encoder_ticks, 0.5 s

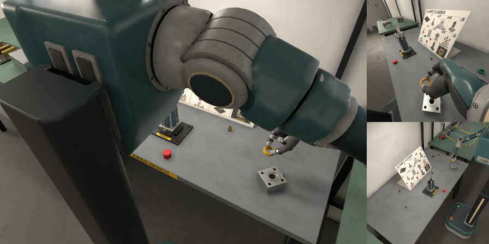R joints 17 67 -53 93 128 -46 -42, 365 -204 155, -41 52 -75, 78 62 -1, 10, tips 15 29 123, 16 63 124, 6 45 64, -10 42 57, -22 41 52. Torso joints 900. Base. Camera -219 -287 771, 61 42 -67, 53 -85 -6
2246,2811,1442,3107,3509,1529,1565,10,15,29,123,16,63,124,6,45,64,-10,42,57,-22,41,52,900,0,0,2048

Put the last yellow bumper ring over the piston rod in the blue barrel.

2403,2703,1337,3228,3291,1570,1868,0,16,33,122,16,60,124,6,45,64,-11,42,57,-21,41,52,899,0,0,2048
